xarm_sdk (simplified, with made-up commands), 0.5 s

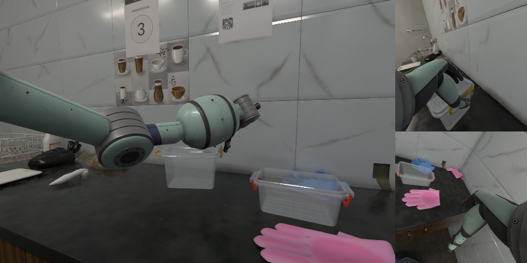R 446 76 1151, 0 0 -100, 100 0 0, 96, tips 15 -12 123, 21 106 124, 4 106 125, -13 107 122. L 620 659 1001, 28 47 -83, 53 -80 -28, 51, tips 15 -13 124, 21 -79 125, 4 -80 125, -12 -84 121. Camera 298 60 1117, 38 92 -9, 93 -38 -1
right.set_servo_cartesian([446.1, 76.3, 1151.4, 179.9, 0.1, 90.0])
right.set_gripper_position(850)
right.move_thumb(14.9, -12.0, 123.1)
right.move_index(21.1, 105.6, 124.2)
right.move_middle(3.9, 106.3, 125.3)
right.move_ring(-12.6, 106.7, 121.6)
left.set_servo_cartesian([619.6, 658.5, 1000.9, -161.7, -28.5, 24.4])
left.set_gripper_position(455)
left.move_thumb(14.8, -13.0, 124.2)
left.move_index(21.1, -79.1, 125.5)
left.move_middle(3.6, -79.6, 125.3)
left.move_ring(-11.9, -84.4, 121.2)

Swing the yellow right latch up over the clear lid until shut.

right.set_servo_cartesian([447.0, 76.7, 1150.9, 180.0, 0.1, 90.0])
left.set_servo_cartesian([619.5, 659.4, 990.2, -172.9, -32.8, 29.6])
left.set_gripper_position(446)
left.move_thumb(15.1, -13.6, 124.4)
left.move_index(21.1, -79.3, 125.6)
left.move_middle(3.5, -79.9, 125.4)
left.move_ring(-12.6, -68.0, 120.4)
